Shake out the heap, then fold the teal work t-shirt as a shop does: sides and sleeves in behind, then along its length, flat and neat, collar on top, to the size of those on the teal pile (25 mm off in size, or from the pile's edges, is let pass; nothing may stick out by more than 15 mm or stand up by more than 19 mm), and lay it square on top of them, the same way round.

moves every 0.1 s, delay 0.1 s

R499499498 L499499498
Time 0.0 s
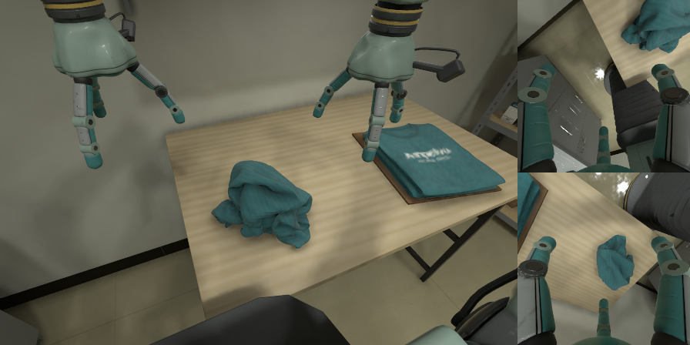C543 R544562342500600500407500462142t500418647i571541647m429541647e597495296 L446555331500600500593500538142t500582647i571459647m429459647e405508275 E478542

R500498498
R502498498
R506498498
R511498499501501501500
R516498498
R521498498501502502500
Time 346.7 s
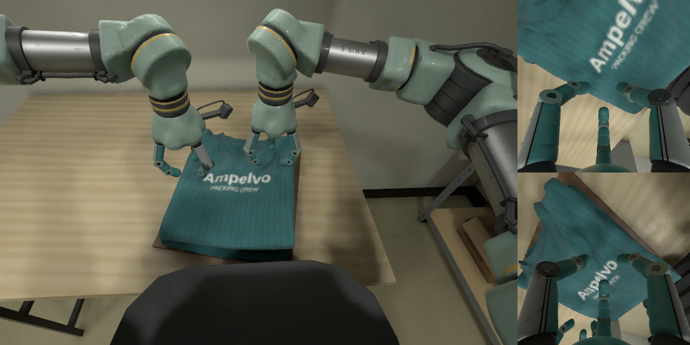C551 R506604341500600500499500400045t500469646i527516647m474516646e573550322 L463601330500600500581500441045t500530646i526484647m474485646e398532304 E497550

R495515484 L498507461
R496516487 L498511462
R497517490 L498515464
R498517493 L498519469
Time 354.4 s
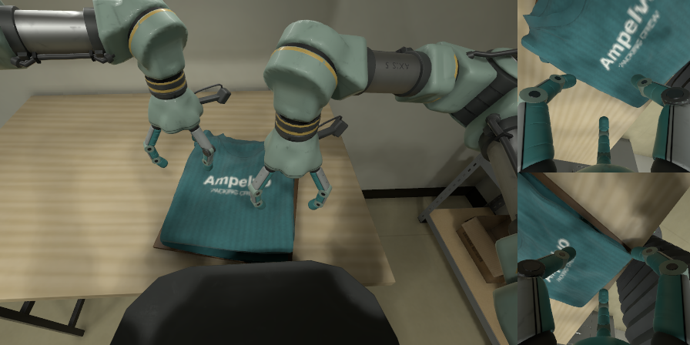C551 R512595315500600500499500400090t500446646i546526647m454527647e581548320 L461595338500600500581500441090t500553647i546474646m454474646e400528304 E497550

R515486526 L482487526
R511490519 L487491518
R506494510
hold
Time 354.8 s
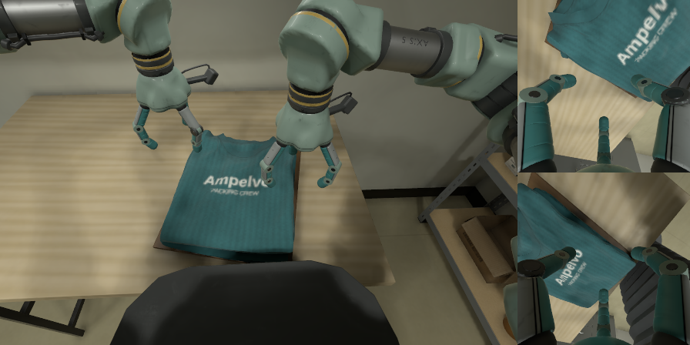C551 R517591324500600500499500400090t500446646i546526647m454527647e586544317 L455591347500600500581500441090t500553647i546474646m454474646e400526304 E497550

L499498500
hold
hold
R497500501500504500500 L503500495500497500500
R495501504500508500500 L505501490500494500500
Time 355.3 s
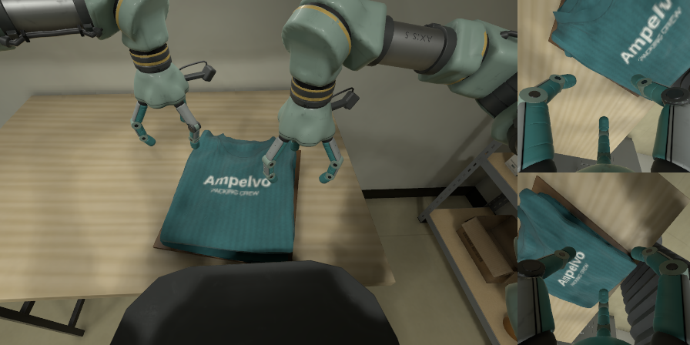C551 R517591324500600500498500400090t500446646i546526647m454527647e586544317 L455590348500600500581500442090t500553647i546474646m454474646e400526304 E497550

R492502506500512500500 L507502486500490500500
R491503507500514500500 L508504484501489500500
R490505508501515500500e488512505 L508507483500487500500
R490508508500516500500e488514505 L508510483500487500500
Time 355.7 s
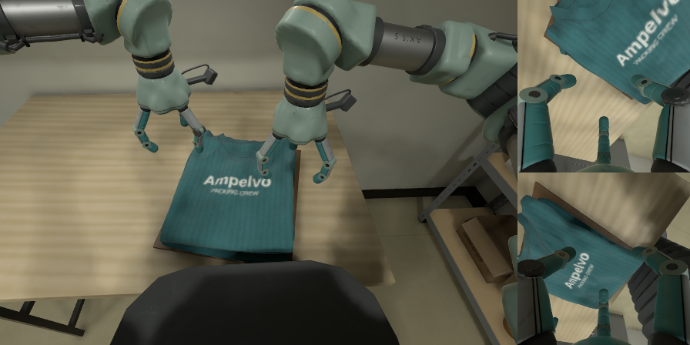C551 R515592326500600500487500401090t500446646i546526647m454527647e584545318 L457591344500600500586500449090t500553647i546474646m454474646e400526303 E497550

R490511508500517500500 L508514483500486500500
R491514508500518500500 L508516484500486500500
R491517508500519500500 L508519484500485500500
R492519507501519500500 L508521485500485500500
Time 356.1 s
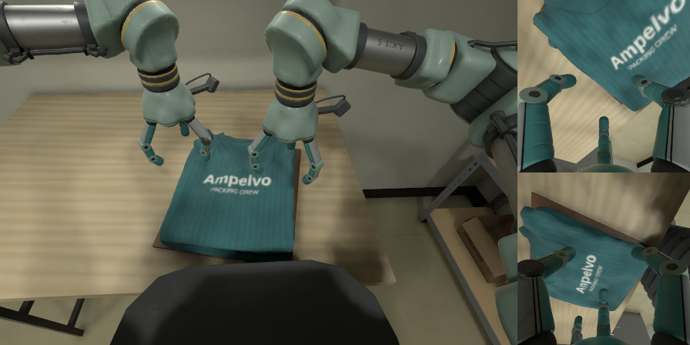C551 R512595330500600500467500406090t500446646i546526647m454527647e580549320 L460596339500600500593500464090t500553647i546474646m454474646e399530304 E497550

R492522506500519500500 L507523486500484500500
R493523505501518500500 L507524488500485499500
R493524504500518500500 L506525490500486500500
R494525504500517500500 L505526491500488500500
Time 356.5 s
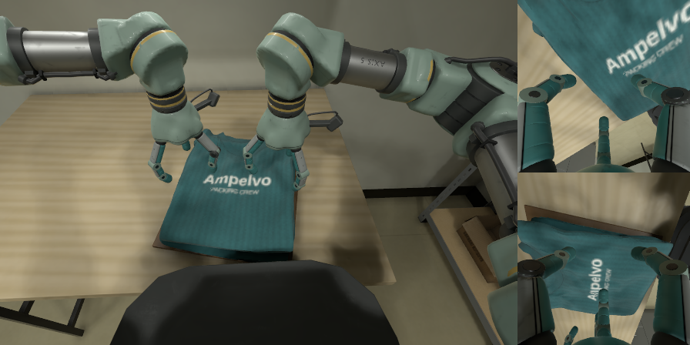C551 R509602332500600500449500414090t500446646i546526647m454527647e578555321 L462603335500600500598500480090t500553647i546474646m454474646e399535305 E497550

R494528503500513500500 L504528492
R495531502500508500500 L503530493
R496534502501504500500 L503531494
R498535501 L502530495
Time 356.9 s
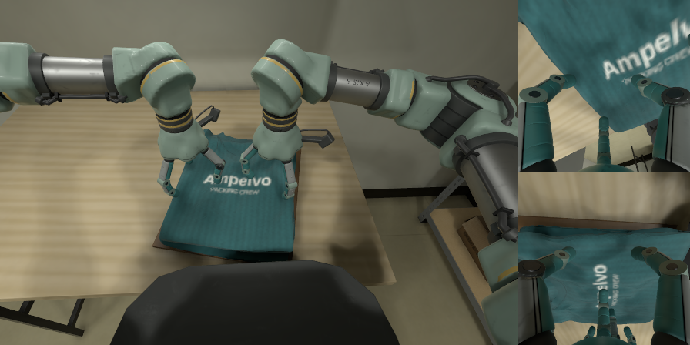C551 R508612333500600500439500420090t500446646i546526647m454527647e576562321 L463612333500600500599500487090t500553647i546474646m454474646e399541307 E497550

R499527501 L502522496
hold
Rt500505500i489494499m511494499
Rt500516498i476486495m524486495
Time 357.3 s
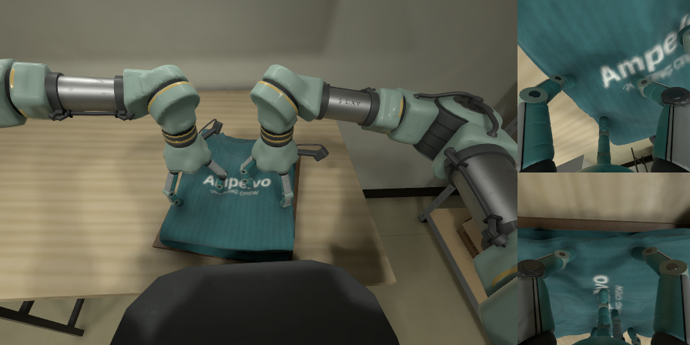C551 R507618333500600500439500421087t500448646i544525647m455526647e576566320 L463618333500600500599500487089t500553647i546474646m454474646e399544307 E497550

Rt500526496i466481490m534480490 Lm500499501
R501500499i476486493m525485493 L500499500
R501495499t500512498i489494498m512493498 L500492500i500500501
R501489498t500505500i499499503m503499502 L500483500
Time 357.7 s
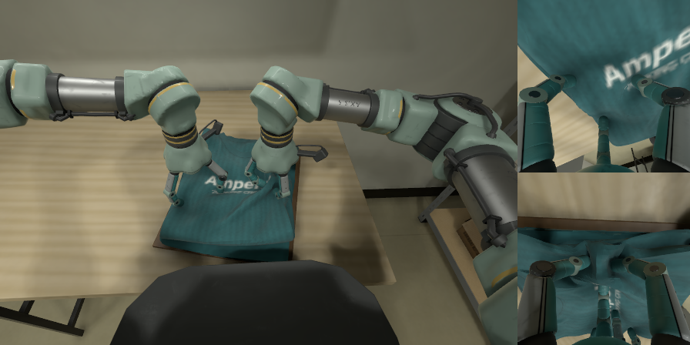C551 R507619333500600500439500421029t500471643i516509639m482510640e576567320 L463618333500600500599500487090t500553647i546474646m455473647e399544307 E497550

R501483499t500501502i502501504m499501503 L500476502m499500500
R501481499i503501503m499501502 L501474503
R501479499i502501502m498501502 L502477508
R501479499t500500501i502501502 L503481513
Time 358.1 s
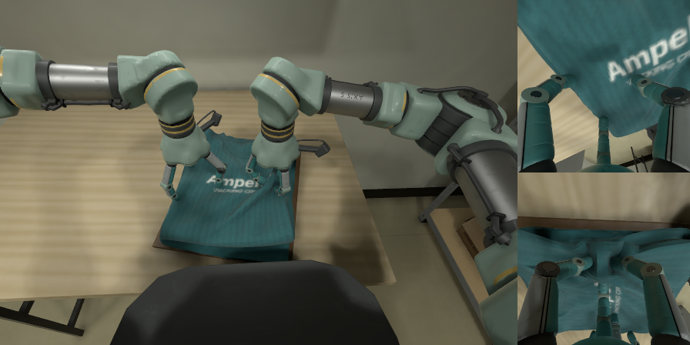C551 R507614333500600500439500421031t500473645i518510644m481511644e576563321 L463611334500600500599500487090t500553647i546474647m454473647e400540307 E497550

R502478499t500495502i510506503m491505503 L504485521
R502478498t500487501i517510502m484509502 L505487528
R504478498t500479501i522513501m479512501 L505490534
R505478498t500480500i519511500m481511500 L506493538
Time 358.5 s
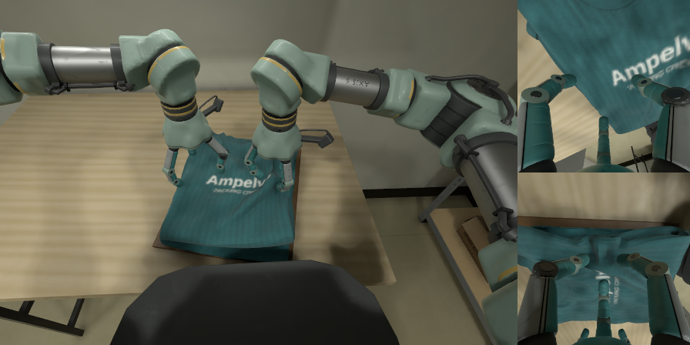C551 R508607333500600501439500421062t500460647i533519647m467519647e576559321 L464607342500600500599500487090t500553647i546474647m454473647e404538308 E497550

R507478498 L507496539
R509478498i506504500 L507499540
R511478497 L507503539
R512478497 L507506537
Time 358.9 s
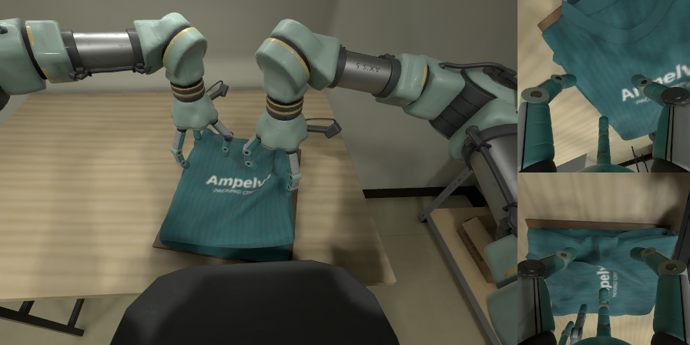C551 R510601333500600501439500421088t500448647i545526647m455526647e578554321 L466607354500600499599500487090t500553647i546474647m454473647e411538312 E497550

R513479497 L506508531
R515480497 L504510524
R516480497 L502514516
R517481496 L501518510
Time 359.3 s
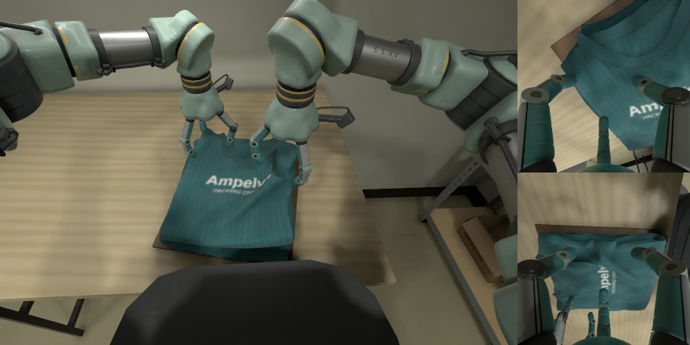C551 R514595332500600500439500421089t500447647i545526647m455526647e582550319 L468610363500600499599500486090t500553647i546474647m454473647e418540314 E497550

R518482496 L500523505
R518483496 L500524502
R518485496 L499518500
R518485497 L499511499
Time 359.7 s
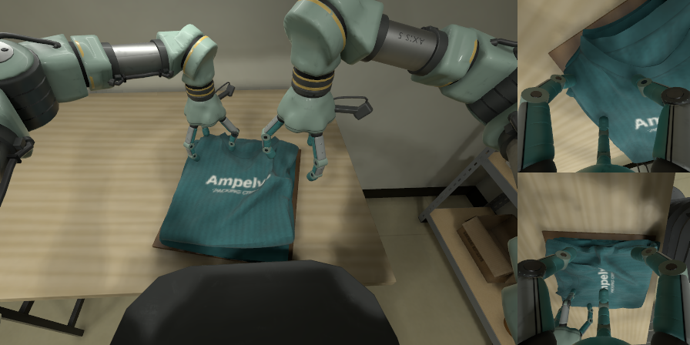C551 R520590331500600500439500421089t500447647i545526647m455526647e587546317 L468617365500600500599500487090t500553647i546474647m454473647e419545315 E497550

R517487497
R516488496
R512491497 Li500500499
hold
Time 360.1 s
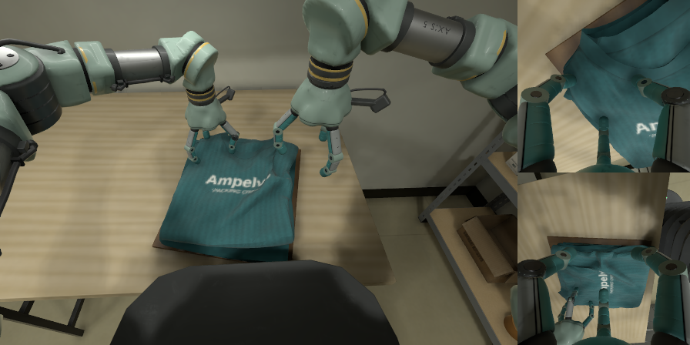C551 R524587331500600500439500421089t500447647i545526647m455526647e590545316 L468618365499600500599501487090t500553647i546474647m454473647e419546316 E497550

hold
R500499499 Lm501500500
Li500499500
hold
L500498499
L500490499
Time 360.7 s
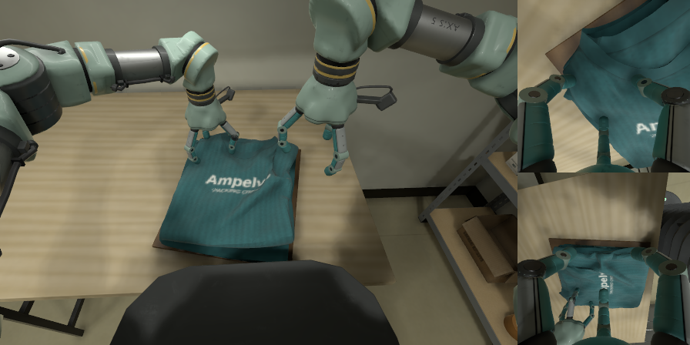C551 R526586331500600500439500421089t500447647i545526647m455526647e592544315 L468618365499600500599501487090t500553647i546474646m454474647e419546316 E497550

L500482499
L499473499
L499468499
L498466498
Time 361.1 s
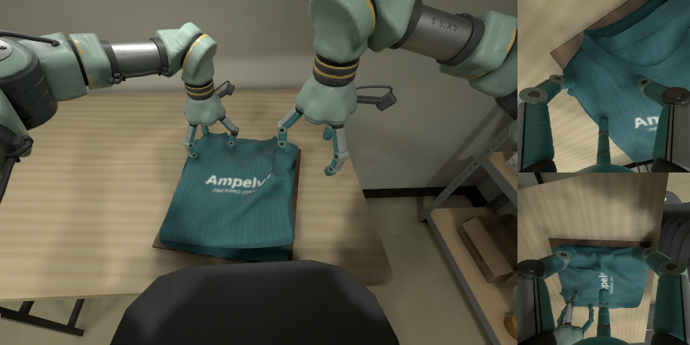C551 R526586331500600500439500421089t500447647i545526647m455526647e592544315 L468613365499600500599501487090t500553647i546473646m455473647e419543315 E497550

L496466496
L493467494
L489467491e490485494
L484468488m499500500
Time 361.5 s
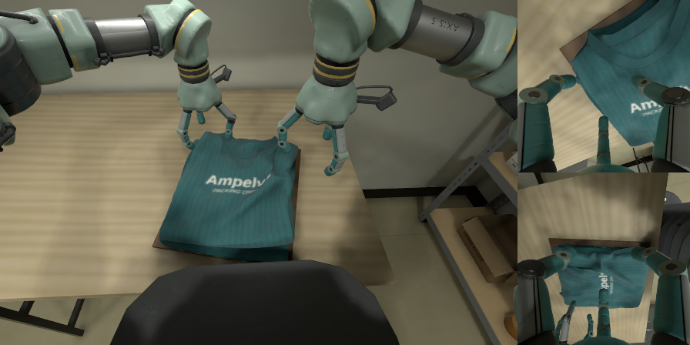C551 R526586331500600500439500421089t500447647i545526647m455526647e592544315 L466602364500600500599500486090t500553647i546473646m455474647e417536313 E497550

L480468486
L476470483
L474472481
L472475479
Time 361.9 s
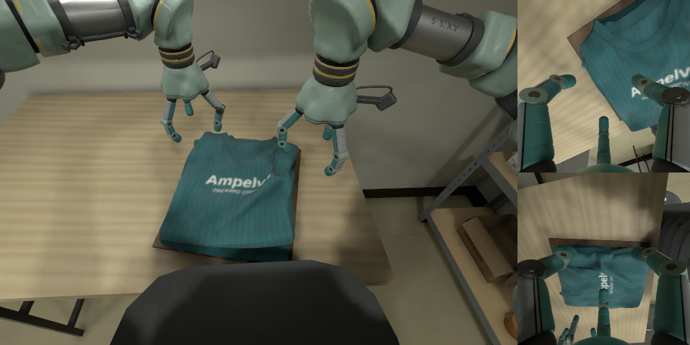C551 R526586331500600500439500421089t500447647i545526647m455526647e592544315 L460593359500600500599500487090t500553647i546473646m454474647e410530309 E497550

L471477478
L470480478
L472483479
L480489485
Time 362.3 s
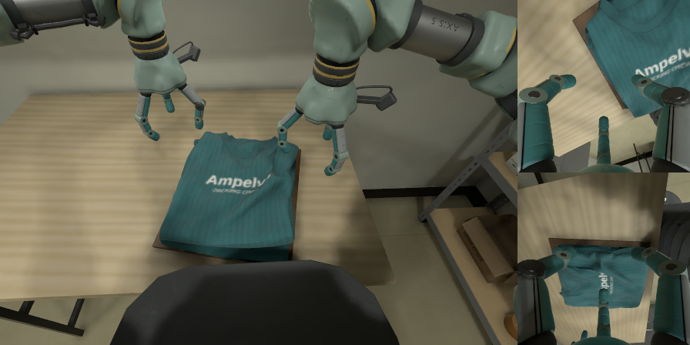C551 R526586331500600500439500421089t500447647i545526647m455526647e592544315 L451587353500600500599500487090t500553647i546473646m454474647e400526304 E497550

L489493491
hold
L499498498
hold
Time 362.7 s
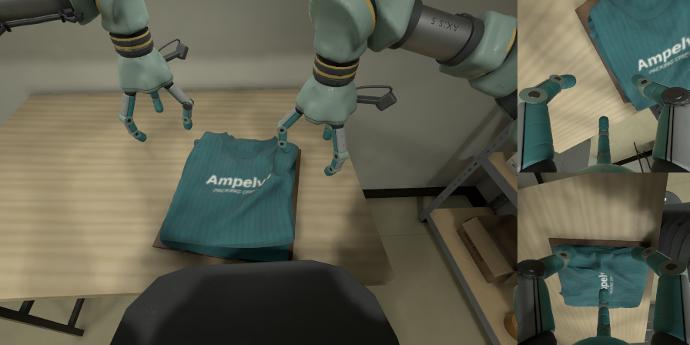C551 R526586331500600500439500421089t500447647i545526647m455526647e592544315 L448586351500600500599500486090t500553647i546473646m454474647e398525302 E497550

hold
R498499505t500504500i497498500m504498500e497503502 L508500491500496500500t500496500i496503500m504502500
R496499512t500512500i490494500m510494500e492503504 L517501483500492500500t500488500i489507500m510506500
R495501518t500512500m510494500 L526503476500489500500m510506500
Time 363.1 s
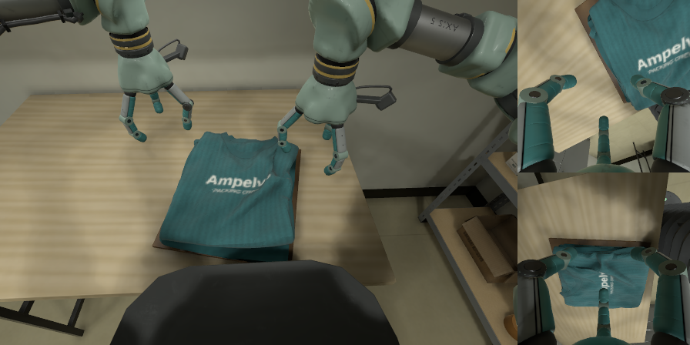C551 R525586332500600500439500421080t500452647i542525647m458524647e591544315 L449586350500600500599500489081t500548647i542476646m458476647e398526302 E497550

R494502521t500512500i490494500m510494500 L530504472500487500500t500488500i490506500m510506500
R493504522t500512500i489494500m510494500 L532505470500486500500t500488500i490506500m511506500
R493505523t500504499i495497499m505497499 L533505469500485500500t500498500i499501500m502501500
R492506524t500515496i481489494m519489494 L535506469500484499500t500490497i487507497m513507496
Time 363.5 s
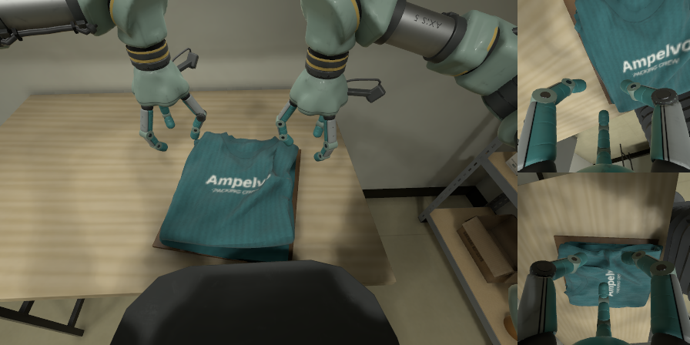C551 R523587339500600500439500421053t500466646i530518647m470517647e588544317 L459588341499600500600501504055t500535647i531482646m469482647e400527303 E497550

R492508523t500502500i498498500m502499500 L535506469500484499500t500496500i497501500m503502500
R492510523t500513497i485491495m515492495 L536507469500483499500i497502500m503502500
R491511521t500496502i505503502m495503502 L536508469500482500500t500492498i490506497m510506497
R491513520 L537509469500482500500t500479492i475515488m526515488
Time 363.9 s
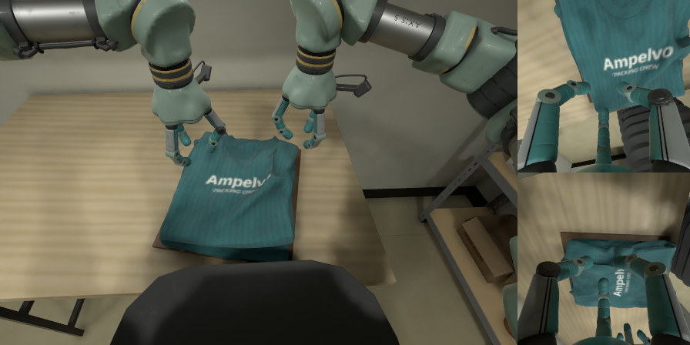C551 R521590346500600500439500421030t500476644i519511644m481511644e585545318 L468590333500600500598500519045t500530647i526485646m473485646e403528306 E497550

R491513519 L537509471500482500500t500502500i502499501m498499501
R491514517i503502501 L536510472500482500500t500509503
R491515515m499500501 L535510473500481500500
R490517514 L535510475500481500500
